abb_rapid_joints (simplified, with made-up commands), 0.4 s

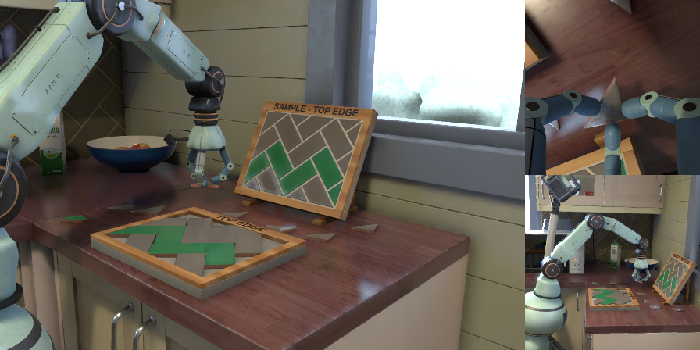R joints -13 27 83 -2 59 -19, 528 120 60, 1 1 -100, 84 54 1, 24, tips 0 -22 133, 16 10 132, -16 10 132. Torso joints 232. Base. Camera -263 -803 359, 71 66 -22, 68 -73 1
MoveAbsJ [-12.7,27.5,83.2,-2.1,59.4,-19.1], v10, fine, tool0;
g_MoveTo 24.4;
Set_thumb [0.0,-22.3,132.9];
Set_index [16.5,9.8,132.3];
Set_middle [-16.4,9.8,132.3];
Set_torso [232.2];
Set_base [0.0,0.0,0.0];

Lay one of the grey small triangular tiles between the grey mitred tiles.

MoveAbsJ [-5.7,13.8,106.5,-1.3,50.4,-16.7], v300, fine, tool0;
g_MoveTo 9.9;
Set_thumb [0.0,-19.2,131.3];
Set_index [12.8,7.5,130.1];
Set_middle [-12.7,7.4,130.1];
Set_base [0.2,0.1,0.0];
